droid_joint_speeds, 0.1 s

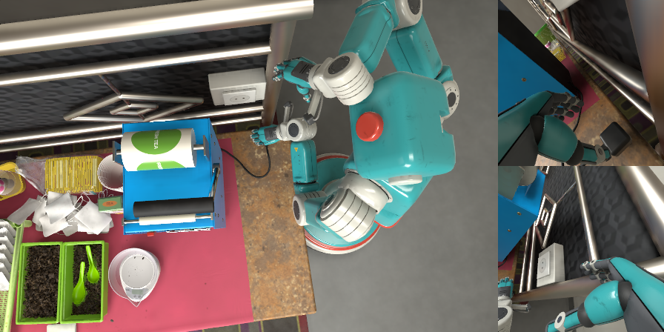R joints 141 11 -72 101 -87 109 -90, 309 22 490, 0 0 -100, 100 0 0, 63, tips 10 -8 81, 14 69 82, 3 70 83, -8 70 80, -19 69 68. L joints 21 5 -45 105 -31 -93 95, 346 35 112, 21 -16 -96, -65 -76 -1, 52, tips 9 0 82, 14 -62 83, 3 -62 83, -8 -63 80, -19 -63 70. Torso joints 80. Camera 217 279 1166, 10 -13 -99, -79 -61 0

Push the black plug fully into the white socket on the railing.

[0.07, -0.02, 0.09, 0.05, 0.01, 0.08, 0.07, 0.00, 0.000, 0.000, 0.000, 0.000, 0.000, 0.000, 0.000, 0.000, 0.000, 0.000, 0.000, 0.000, 0.000, 0.000, 0.000, 0.02, 0.00, -0.01, 0.07, -0.05, -0.02, -0.01, 0.18, 0.000, 0.000, 0.000, 0.000, 0.000, 0.000, 0.000, 0.000, 0.000, 0.000, 0.000, 0.000, 0.000, 0.000, 0.000, -0.092]
